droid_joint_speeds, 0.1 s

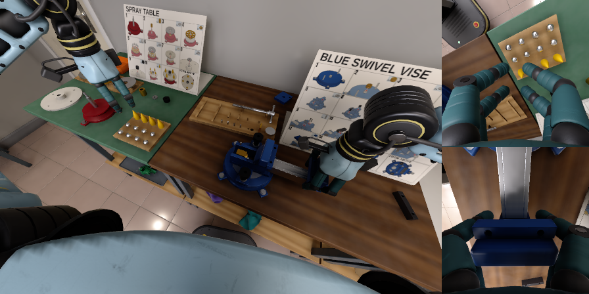R joints 104 69 -93 139 -80 93 -97, 322 -206 82, 0 0 -100, 98 -22 0, 54, tips 18 -36 130, 19 34 130, -19 24 131, -19 -25 131. L joints 106 77 -81 111 -77 111 89, 400 348 182, 0 0 -100, 62 79 0, 16, tips 19 17 131, 19 -16 131, -19 -16 131, -19 16 131. Torso joints 618. Base. Camera 123 12 456, 55 11 -83, 19 -98 0

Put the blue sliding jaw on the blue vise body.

[-0.04, -0.41, 0.03, -0.14, 0.00, -0.06, 0.27, 0.65, 0.000, 0.000, 0.000, 0.000, 0.000, 0.000, 0.000, 0.000, 0.000, 0.000, 0.000, 0.000, 0.00, 0.00, 0.00, 0.01, 0.00, 0.00, 0.01, 0.86, 0.000, 0.000, 0.000, 0.000, 0.000, 0.000, 0.000, 0.000, 0.000, 0.000, 0.000, 0.000, 0.000, 0.000, 0.000, 0.00]
